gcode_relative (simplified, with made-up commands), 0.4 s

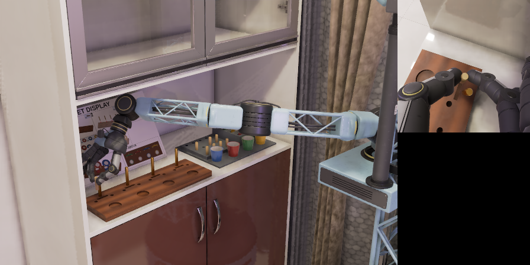R 615 899 108, -18 64 -75, 94 34 6, 5, tips 0 -14 175, 30 101 174, 0 14 177, -30 96 176. Camera -949 1700 970, 72 -58 -37, -63 -77 -1

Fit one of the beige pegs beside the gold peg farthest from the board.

G91 G1 X1.8 Y1.0 Z-18.2 A0.0 B0.0 C0.0 S0.0
M100 (thumb) 0.0 -8.5 4.7
M100 (index) 0.0 -1.0 1.3
M100 (middle) 0.0 10.9 7.9
M100 (ring) 0.0 -1.6 -0.2
